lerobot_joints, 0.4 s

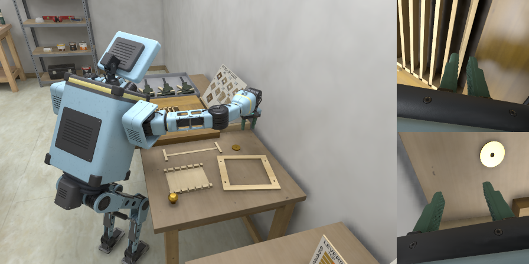R joints 133 63 -101 55 96 -93 124, 546 -607 928, 0 1 -100, -74 67 1, 58. L joints 113 37 -87 129 62 -72 -42, 450 47 879, 35 -36 -86, -60 62 -50, 14. Torso joints 356. Base. Camera -736 -929 1712, 75 38 -54, 47 -88 4
{"right_j1.pos": 133.0, "right_j2.pos": 63.1, "right_j3.pos": -101.4, "right_j4.pos": 55.1, "right_j5.pos": 95.6, "right_j6.pos": -92.9, "right_j7.pos": 123.7, "right_grip.pos": 52, "left_j1.pos": 112.5, "left_j2.pos": 37.2, "left_j3.pos": -86.9, "left_j4.pos": 128.6, "left_j5.pos": 61.8, "left_j6.pos": -71.6, "left_j7.pos": -41.5, "left_grip.pos": 13, "t1.pos": 355.5, "forward.pos": 0.0, "left.pos": 0.0, "turn_left.pos": 0.0}

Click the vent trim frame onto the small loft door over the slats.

{"right_j1.pos": 133.0, "right_j2.pos": 63.1, "right_j3.pos": -101.4, "right_j4.pos": 55.1, "right_j5.pos": 95.5, "right_j6.pos": -92.9, "right_j7.pos": 123.8, "right_grip.pos": 52, "left_j1.pos": 114.9, "left_j2.pos": 39.2, "left_j3.pos": -84.5, "left_j4.pos": 131.5, "left_j5.pos": 65.8, "left_j6.pos": -73.6, "left_j7.pos": -41.4, "left_grip.pos": 13, "t1.pos": 355.5, "forward.pos": 0.0, "left.pos": 0.2, "turn_left.pos": 0.0}
